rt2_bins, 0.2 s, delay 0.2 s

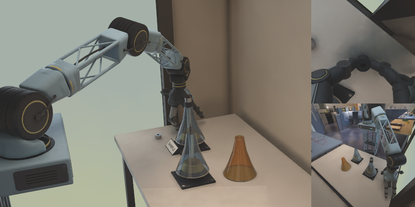R 700 623 31, 0 0 -100, 83 57 0, 23, tips 0 -24 175, 30 116 164, 0 22 177, -30 117 164. Base. Camera 151 -1280 902, 21 91 -36, 97 -25 -7

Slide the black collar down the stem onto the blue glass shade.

0 127 123 163 128 128 129 241 128 128 128 128 128 128 128 128 128 128 127 129 128 128 128
